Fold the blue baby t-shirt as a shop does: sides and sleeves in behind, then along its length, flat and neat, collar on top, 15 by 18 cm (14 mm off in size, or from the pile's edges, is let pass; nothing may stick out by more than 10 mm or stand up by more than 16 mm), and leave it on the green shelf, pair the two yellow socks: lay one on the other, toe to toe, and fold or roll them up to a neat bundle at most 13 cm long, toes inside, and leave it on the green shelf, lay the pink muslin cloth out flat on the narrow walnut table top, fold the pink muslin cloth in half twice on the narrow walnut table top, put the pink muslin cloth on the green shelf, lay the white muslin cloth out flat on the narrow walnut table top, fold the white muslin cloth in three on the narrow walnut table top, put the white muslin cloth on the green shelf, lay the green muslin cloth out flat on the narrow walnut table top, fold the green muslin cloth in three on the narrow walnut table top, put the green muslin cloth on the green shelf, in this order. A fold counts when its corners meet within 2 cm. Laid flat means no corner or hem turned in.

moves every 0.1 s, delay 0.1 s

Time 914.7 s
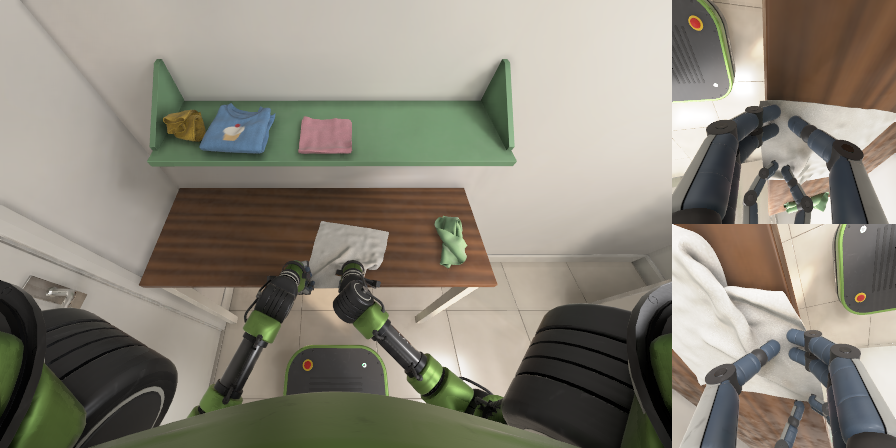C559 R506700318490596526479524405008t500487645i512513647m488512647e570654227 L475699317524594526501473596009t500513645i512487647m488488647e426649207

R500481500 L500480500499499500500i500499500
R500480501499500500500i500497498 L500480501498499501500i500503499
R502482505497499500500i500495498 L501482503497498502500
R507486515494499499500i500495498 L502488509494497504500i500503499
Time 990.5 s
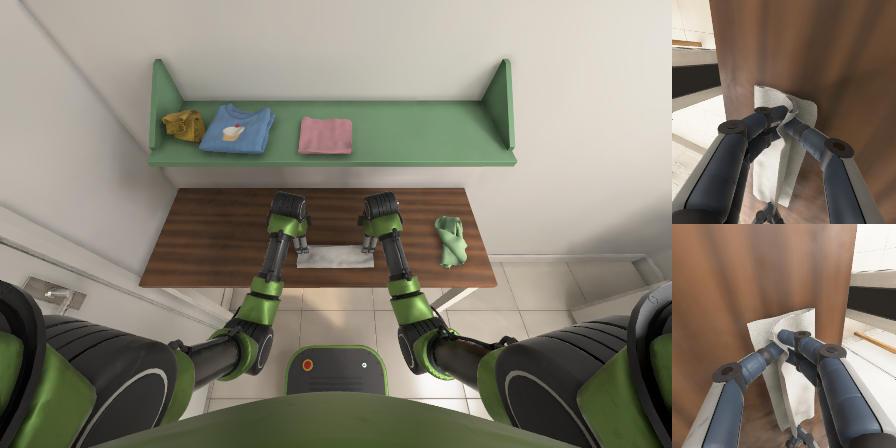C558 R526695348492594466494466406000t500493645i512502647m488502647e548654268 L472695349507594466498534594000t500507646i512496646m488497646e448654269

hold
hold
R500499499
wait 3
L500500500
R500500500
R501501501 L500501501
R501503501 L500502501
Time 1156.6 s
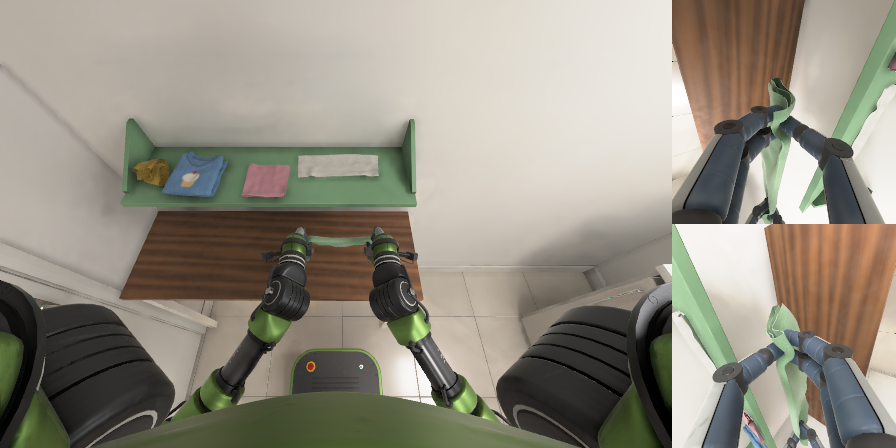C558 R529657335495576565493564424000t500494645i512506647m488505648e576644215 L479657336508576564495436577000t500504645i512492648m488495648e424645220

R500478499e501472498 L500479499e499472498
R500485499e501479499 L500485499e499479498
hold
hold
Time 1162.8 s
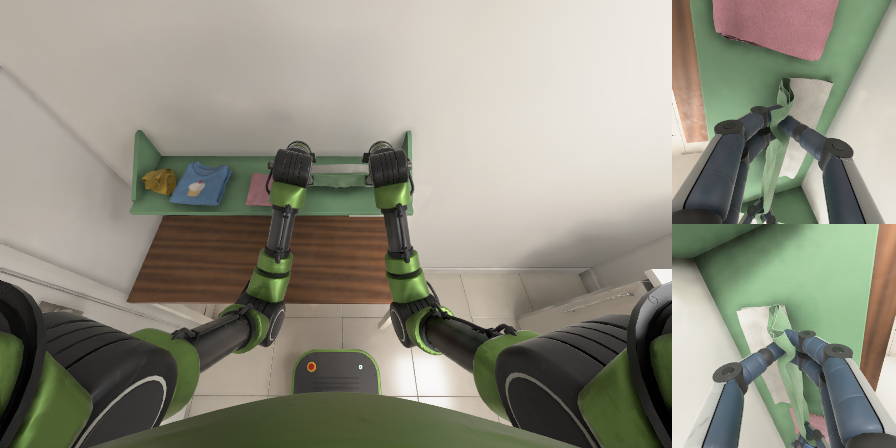C558 R531642384495593537489536407000t500494645i512506647m488505648e551647278 L482642383505593537488464592000t500504645i512492648m488495648e460647278

R500507488504500500500 L499507488504500500500
R500506490504500500500 L499506490
R500506492503500500500 L499506492503500500500
R499504494502500500500 L500504494
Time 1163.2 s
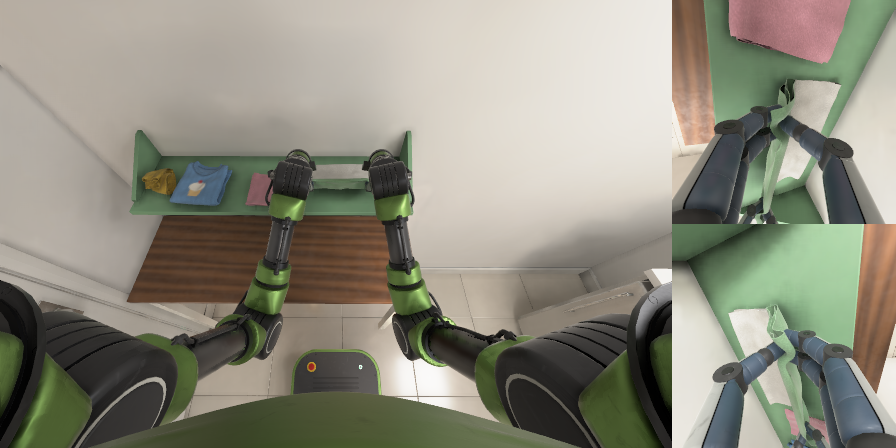C558 R531644381495591540489540409000t500494645i512506647m488505648e552649273 L481644380505591540488461591000t500504645i512492648m488495648e458649273

R499503495502500500500 L500503495502500500500
hold
hold
hold
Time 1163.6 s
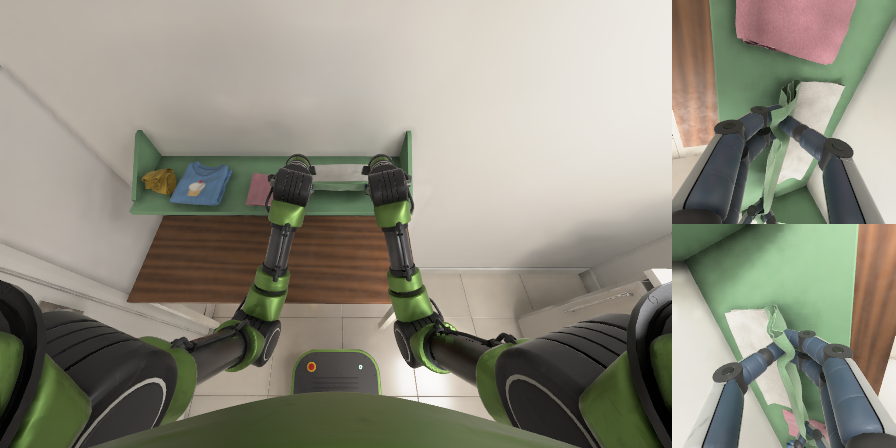C558 R531646380495591542489541410000t500494645i512506647m488505648e553650271 L481645379505591542488459590000t500504645i512492648m488495648e458650271

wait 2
R501500498 L500500498
R501501497501500500500 L500500497501500500500
R500502496502500500500 L500501496502500500500
R500503494503500500500 L500502494503500500500
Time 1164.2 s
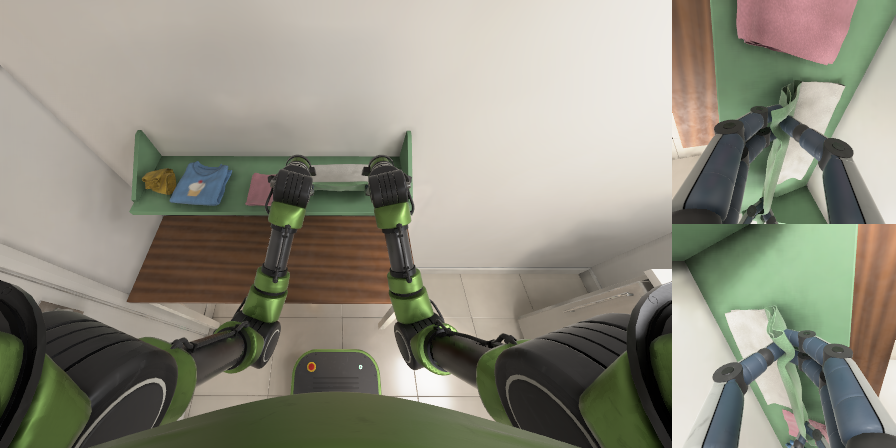C558 R531646379495590543489542410000t500494645i512506647m488505648e553650270 L481646379505590543488458590000t500504645i512492648m488495648e458650270

R500504493504500500500 L500504493504500500500
R500505492505500500500 L500506491505500500500
R500507491506500500500 L500507491506500500500
R499508490506500500500 L500508490507500500500
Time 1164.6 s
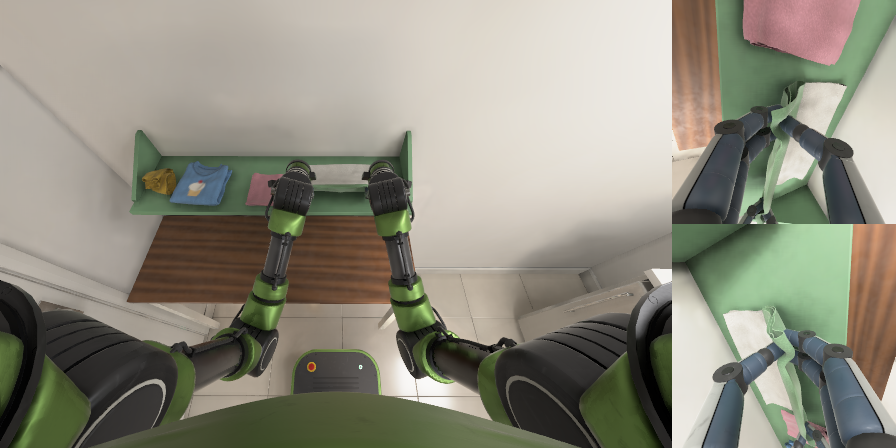C558 R531648377495588547489546412000t500494645i512506647m488505648e554651265 L482647377505588547488454588000t500504645i512492648m488495648e456651265

R500509490507500500500 L500509490507500500500
R499508490506500500500 L500509490506500500500
R500509491506500500500 L500509491506500500500
R500508492505500500500 L500508492505500500500
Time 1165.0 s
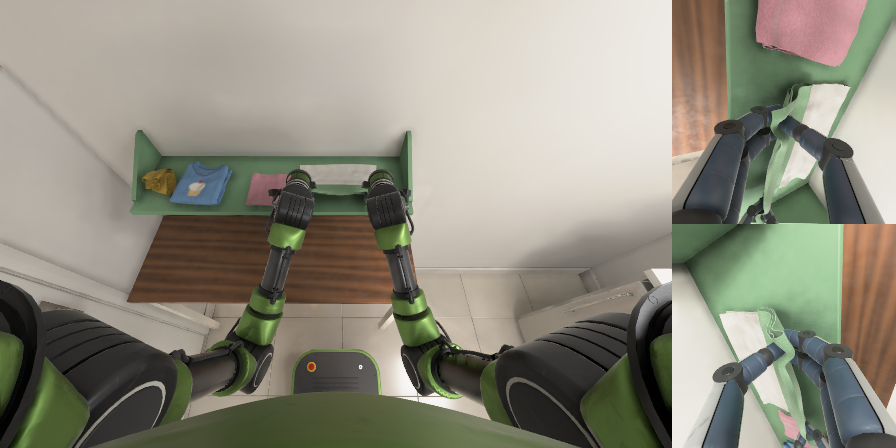C559 R528652372495585553488552416000t500494645i512506647m488505648e553655255 L479652373505585553489448584000t500504645i512492648m488495648e450654257

R500508493504500500500 L500508493504500500500
R500506494503500500500 L500506494503500500500
R500504495503500500500 L500505495503500500500
R500503496
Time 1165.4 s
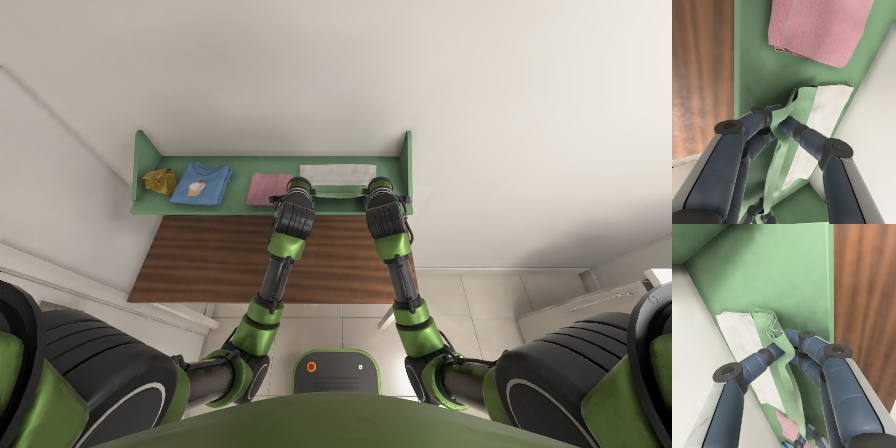C559 R529655371495582556488556418000t500494645i512506647m488505648e554655251 L479655371505582556489444582000t500504645i512492648m488495648e449655252

hold
hold
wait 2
R501500500t500521488i500482491m500480489 L499500499t500479488i500521490m500521489
R501500501t500510494i500492495m500490494 L499500500t500490493i500511493m500510493
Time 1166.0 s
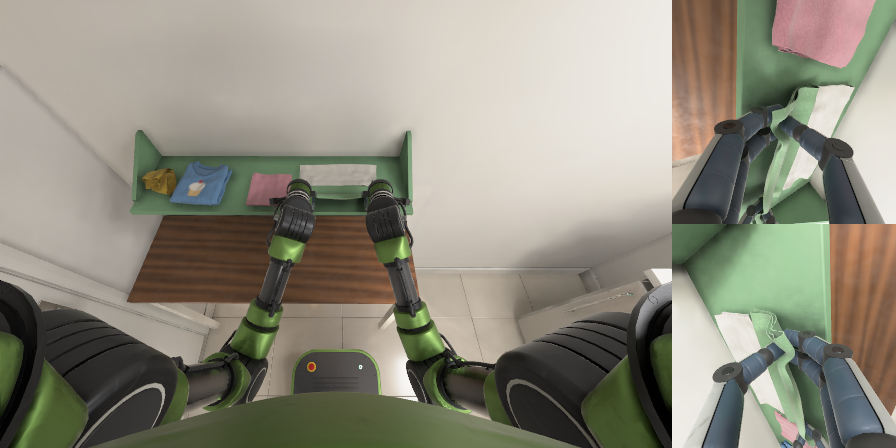C559 R528655370495582557488556418000t500494645i512506647m488505648e555655250 L479655371505582557489443582000t500504645i512492648m488495648e448655251

Rt500492499i500508499m500509499 L498500500t500509500i500494498m500491499
R501499500t500481501i500518500m500516499 Lt500518501i500484499m500487499
Rt500478502i500520501m500520500 Lt500523502i500482500m500480499
R501499498i500516501m500517500 L499499498
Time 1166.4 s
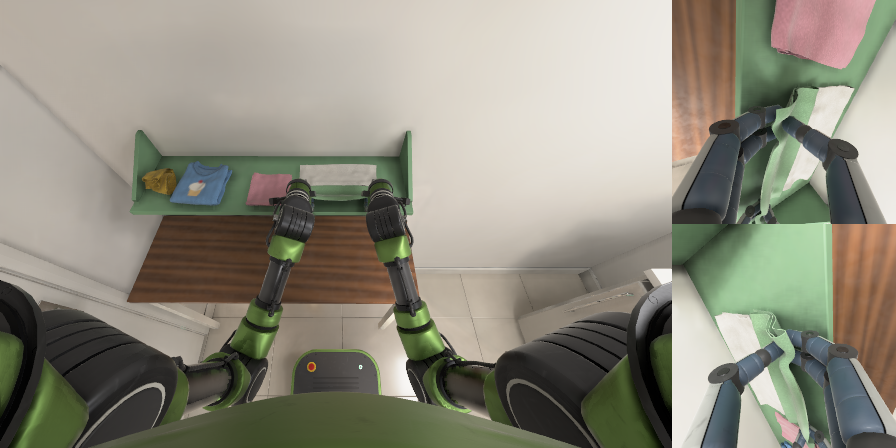C559 R529655371495582557488556418020t500480645i512519646m488517646e554655250 L478655371505582557489443582019t500518645i512481647m488484647e448655251

R501498496t500493500i500507500m500509500 L499499496t500508500i500493500m500490500
R501498495t500499500m500503500 L499498495t500502500i500497500m500496500
R500498494 L500498494
R500498494 L500497494
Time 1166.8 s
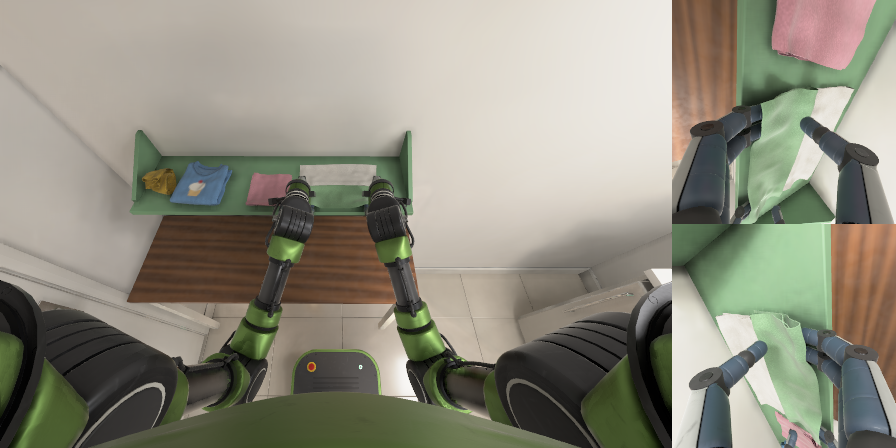C559 R529655370495582557488556418035t500473645i512525646m488526646e555655249 L478655370505582557489443582034t500526645i512476646m488475646e448655251

R500497493 L500497494
R500497493 L499497494
R501497494 L499497494
R501497494 L499497494
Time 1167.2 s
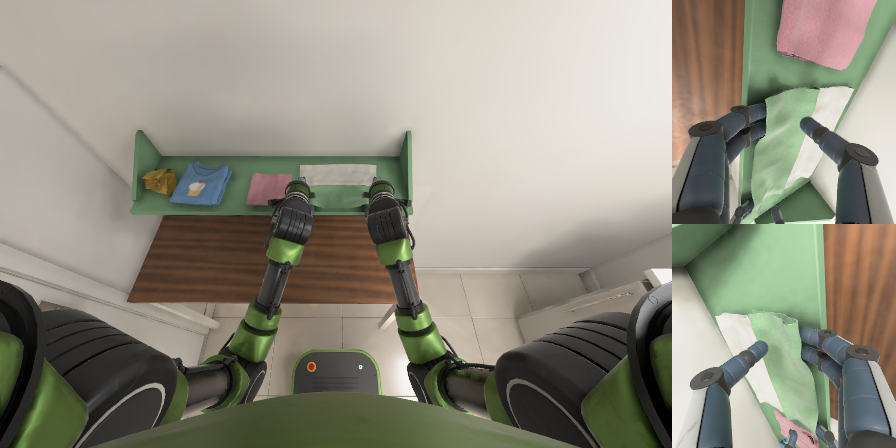C559 R529654369495582557488556418034t500474646i512525646m488525647e555655248 L478654369505582557489443582035t500526645i512474646m488474646e448655250

R500497493 L500497492
R500498491 L500498491
R500499490 L500499490
R500499490 L500499490
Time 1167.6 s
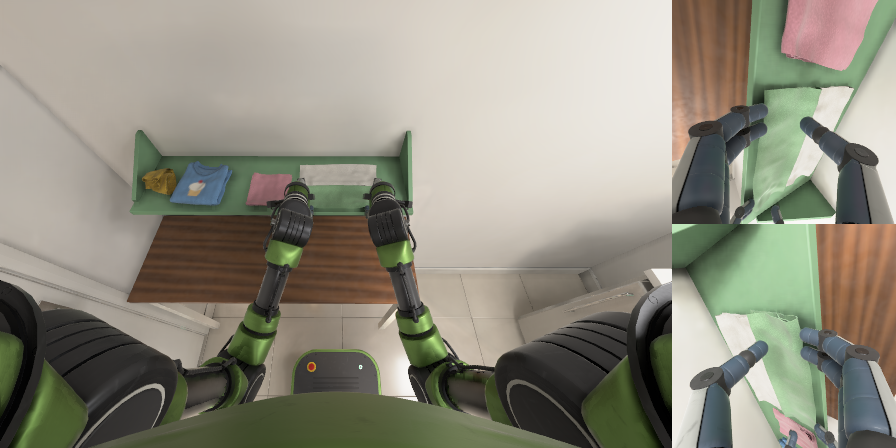C559 R529654367495582557488556418034t500474646i512525646m488525647e556655246 L478654367505582557489443582035t500526645i512474646m488474646e447655248

R500499492 L500499492
hold
hold
hold
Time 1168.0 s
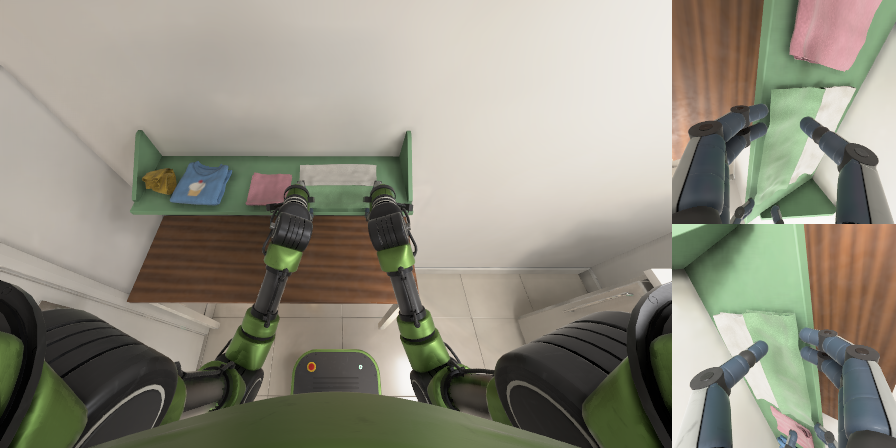C559 R529654365495582557488556418034t500474646i512525646m488525647e556655245 L478654365505582557489443582035t500526645i512474646m488474646e446655247

hold
R500498497t500491500i500509500m500508500 L500499497t500509500i500491500m500491500
R500497495t500483500i500517500m500517500 L500497494t500517500i500483500m500483500
R500495491501501500500t500476500i500524500m500524500 L501495490501500500500t500525500i500476500m500476500
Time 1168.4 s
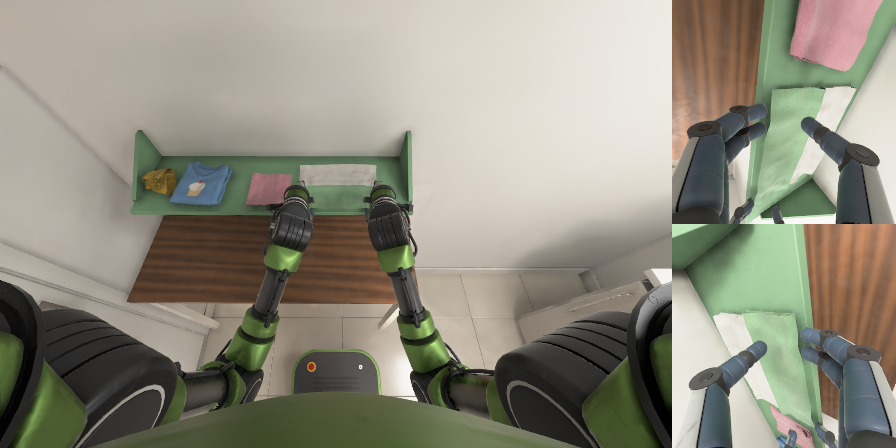C559 R529654364495582557488556418047t500467646i512532646m488531647e556655245 L478653364505582557489443582048t500533646i512468647m488468646e446655246

R500494487t500473500i500527500m500528500 L500493487t500527500i500473500m500473500
R499493482502500500500t500475500i500529500m500527500 L500493483502499500500t500526500i500471500m500472500
R500494478502500500500t500473500i500522501m500526500 L499494479t500523501i500473500m500473500
R501497473503500500500 L498497474503500500500t500515500
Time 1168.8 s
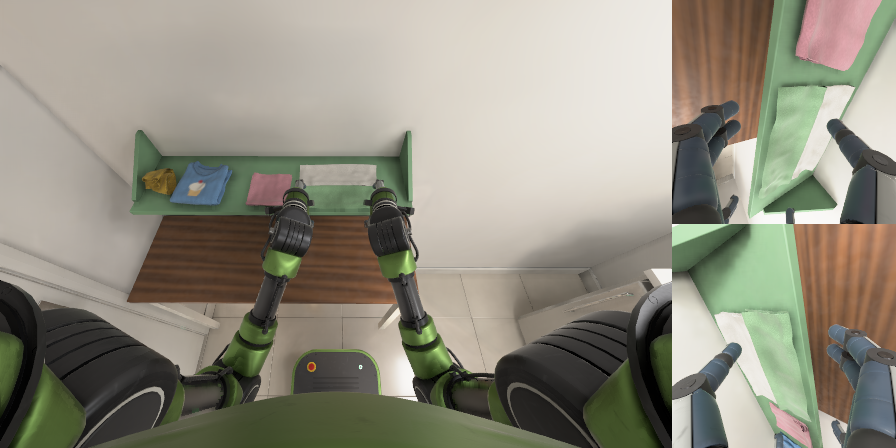C559 R529652360496581558487558419111t500436646i512564647m488564647e558655241 L478652360505581559488442581113t500565646i512434647m488435647e445655243

R502499470503500500500t500489499i500510499m500510499 L497499470503500500500t500510499
R504501467504500500500 L495501467504500500500t500505499
R505502466504500500500i500504499 L494502466504500500500
R506504467504500500500 L493503467504500500500
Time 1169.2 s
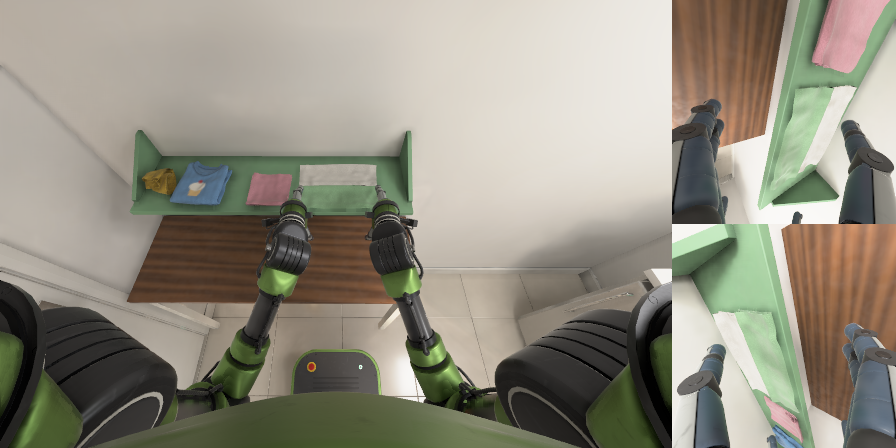C559 R530652350496579562487561422126t500425646i512573647m488574647e563654230 L477652351505579562489439579126t500575646i512426647m488425647e439654233

R507505469504500500500 L493505469504500500500
R507506471504500500500 L493507470504500500500
R508509472504499500500 L493509472504501500500
R508512473504499499500 L492513473504501501500
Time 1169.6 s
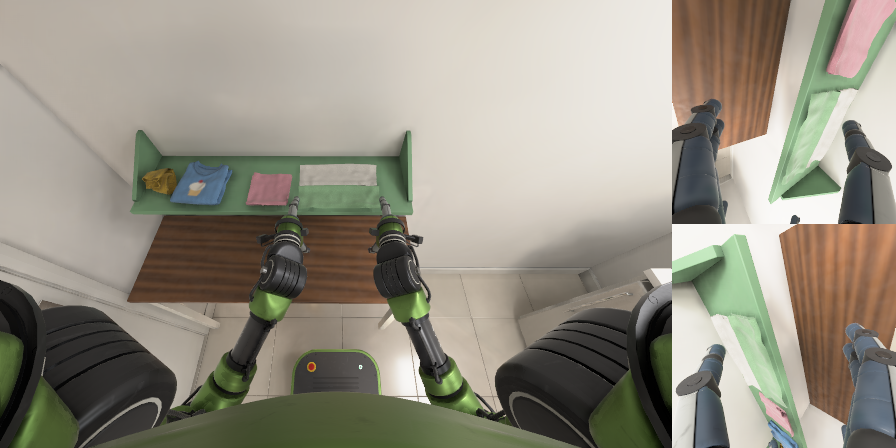C558 R532654341496576565487564424126t500425645i512574647m488574647e570650219 L475654342505576565489436576126t500575646i512426647m488425647e431651222

R508516474503499499500 L492516475503501501500
R508519477503499499500 L492518477503501501500
R508520480503499499500 L492519480503501501500
R507519484503499499500 L492519484503501501500
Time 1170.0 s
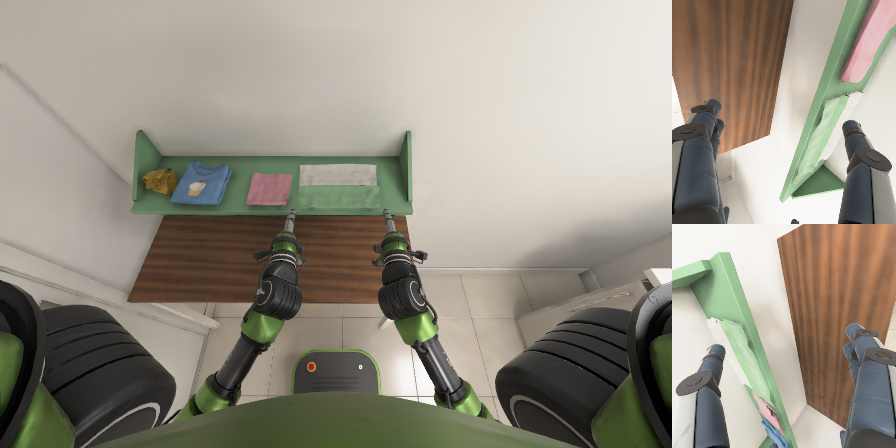C558 R535659334496574568489567427126t500425645i512574647m488574647e576646209 L472659334505573568490433574126t500575646i512426647m488425647e424647213

R506516487 L494517487
R504513491502499499500 L495513490502501501500
R503510493 L497509493
hold
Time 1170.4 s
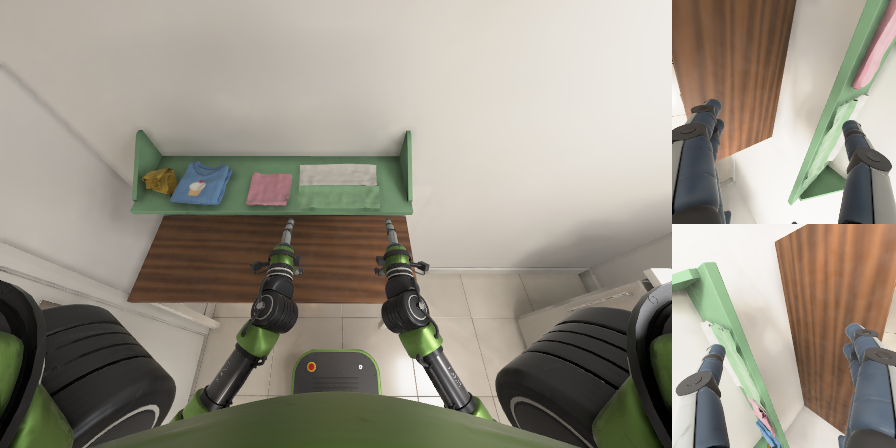C558 R537664331496572569490569428126t500425645i512574647m488574647e579643205 L470664331505572569492431572126t500575646i512426647m488425647e420644209

L499503498
R501501499
hold
hold
hold
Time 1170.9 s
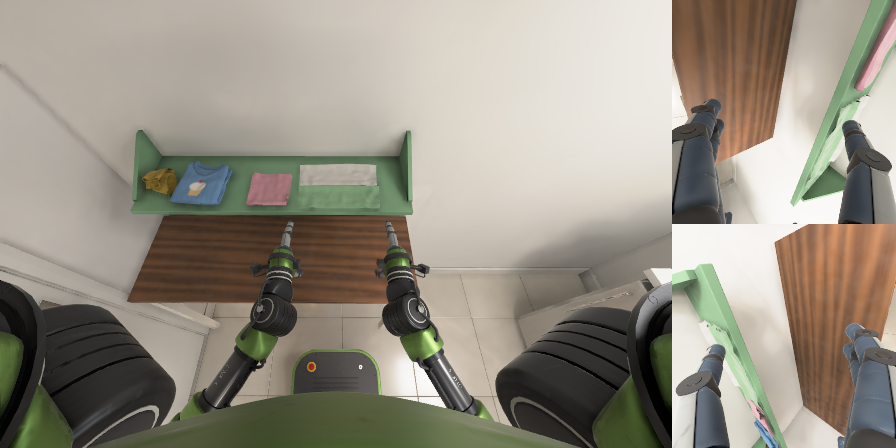C558 R537664330496572569491569428126t500425645i512574647m488574647e580642204 L470664330505572569492431572126t500575646i512426647m488425647e420643208

hold
hold
L500500501
hold
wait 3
